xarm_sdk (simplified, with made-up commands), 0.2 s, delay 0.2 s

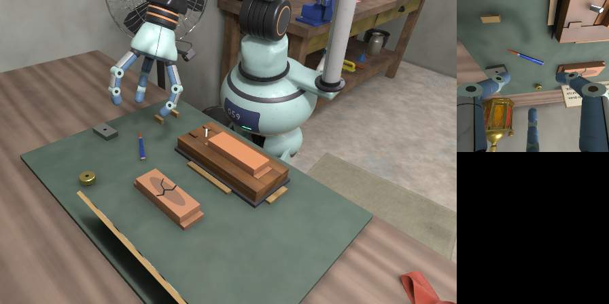R 462 62 122, 44 6 -90, 52 80 31, 85, tips 0 -51 147, 44 25 146, -44 25 146. Base. Camera 821 562 468, -63 -48 -61, -65 76 7
arm.set_servo_cartesian([462.0, 62.2, 121.9, 161.0, 18.5, 140.6])
arm.set_gripper_position(509)
arm.move_thumb(0.0, -50.6, 146.9)
arm.move_index(43.7, 25.2, 146.3)
arm.move_middle(-44.1, 25.0, 146.3)
base.move(0.0, 0.0, 0.0)

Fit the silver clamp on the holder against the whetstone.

arm.set_servo_cartesian([483.5, 3.5, 109.4, 172.1, 18.0, 156.6])
arm.set_gripper_position(506)
arm.move_thumb(0.0, -50.4, 146.9)
arm.move_index(43.7, 25.0, 146.3)
arm.move_middle(-44.1, 25.4, 146.5)
